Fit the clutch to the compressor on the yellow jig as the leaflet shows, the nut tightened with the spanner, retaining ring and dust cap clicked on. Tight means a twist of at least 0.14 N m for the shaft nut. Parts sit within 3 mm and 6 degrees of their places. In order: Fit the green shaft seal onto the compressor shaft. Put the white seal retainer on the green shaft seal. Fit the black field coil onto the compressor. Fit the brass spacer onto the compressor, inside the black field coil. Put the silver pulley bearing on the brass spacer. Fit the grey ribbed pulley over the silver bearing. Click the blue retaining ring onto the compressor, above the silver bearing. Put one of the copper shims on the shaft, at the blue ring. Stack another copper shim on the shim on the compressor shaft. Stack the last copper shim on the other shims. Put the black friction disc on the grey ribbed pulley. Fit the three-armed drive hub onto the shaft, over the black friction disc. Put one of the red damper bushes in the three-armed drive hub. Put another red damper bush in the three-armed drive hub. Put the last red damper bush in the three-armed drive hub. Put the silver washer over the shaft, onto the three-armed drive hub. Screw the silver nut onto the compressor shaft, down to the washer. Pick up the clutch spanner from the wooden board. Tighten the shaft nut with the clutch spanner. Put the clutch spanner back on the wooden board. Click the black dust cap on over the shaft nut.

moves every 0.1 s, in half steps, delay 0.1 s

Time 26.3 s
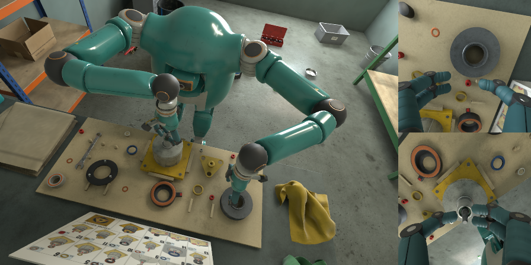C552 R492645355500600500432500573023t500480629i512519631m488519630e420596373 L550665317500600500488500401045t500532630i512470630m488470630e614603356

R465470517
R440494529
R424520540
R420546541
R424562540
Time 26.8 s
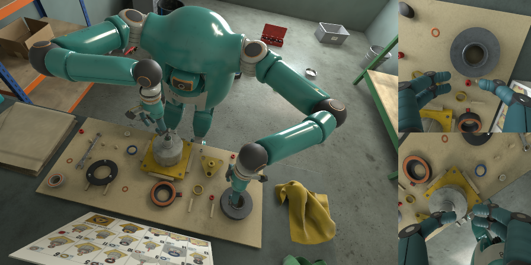C552 R477646363500600499432501573026t500478629i512521631m488521630e404597382 L550665317500600500488500401045t500532630i512470630m488470630e614603356

R426570539
R428570537
R428572537
R430570538
R435562534
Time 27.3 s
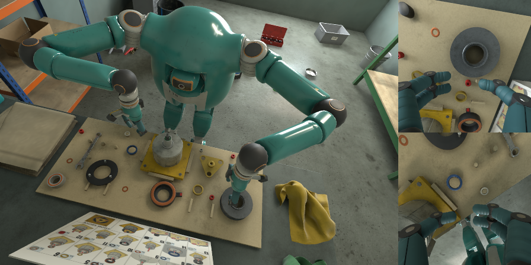C552 R457665373500600500432501573026t500478629i512521631m488521630e386607399 L550665317500600500488500401045t500532630i512470630m488470630e614603356

R442556530
R458542521
R475530514
R489514505
hold
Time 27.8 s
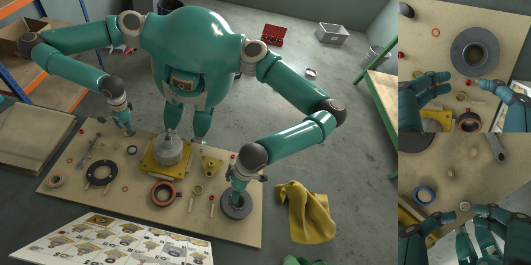C552 R447675378500600500432500573026t500478629i512521631m488521630e379609410 L550665317500600500488500401045t500532630i512470630m488470630e614603356

hold
R500500500
R500504500e501494498
R500518500
R502532499
